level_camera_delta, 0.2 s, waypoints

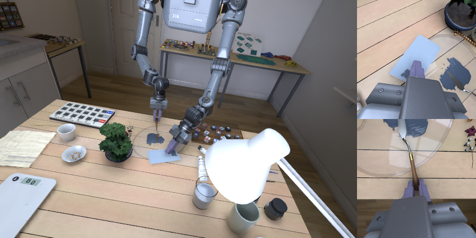R -50 597 785, -4 98 -20, -99 -6 -9, 16. L 31 595 540, -48 78 -41, -65 1 76, 0. Base. Camera 616, 8 59 80, 99 -13 0

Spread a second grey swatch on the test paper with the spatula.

R525500491501500500484 L501504502501500500501
